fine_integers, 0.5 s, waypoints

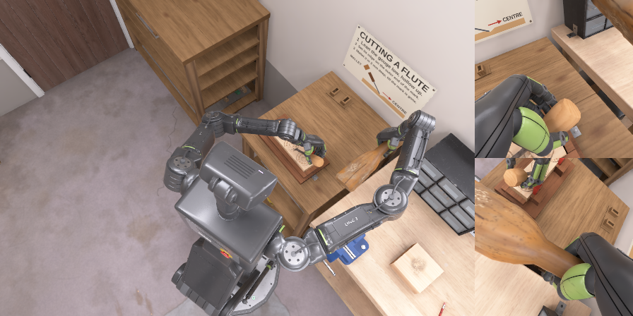R 586 -310 1099, -18 -38 -91, 24 88 -42, 0, tips 13 50 120, 21 44 122, 3 47 122, -13 47 122, -27 48 108. L 472 -97 988, -22 -38 -90, -90 44 4, 32, tips 15 -21 125, 20 -68 125, 4 -67 125, -12 -64 121, -27 -65 109. Base. Camera -173 -203 2278, 33 26 -91, 59 -81 -2
58626,-31020,109898,-4189,-29217,6275,0,1301,5027,11963,2075,4445,12208,263,4690,12227,-1252,4723,12198,-2718,4806,10810,47172,-9710,98794,14541,-23015,2919,3218,1467,-2063,12469,2015,-6846,12495,361,-6716,12491,-1182,-6367,12134,-2713,-6470,10930,0,0,0

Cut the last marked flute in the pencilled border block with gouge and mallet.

61293,-23707,105334,-7834,-29127,5428,26,2306,8134,9960,1776,1583,10136,551,3847,11703,-1251,4725,12200,-2626,4724,10793,47149,-9689,98727,14544,-23025,2914,1695,1923,-5998,11025,1994,-4785,11812,417,-5728,12130,-1149,-5944,11998,-2719,-6516,10929,9,7,4
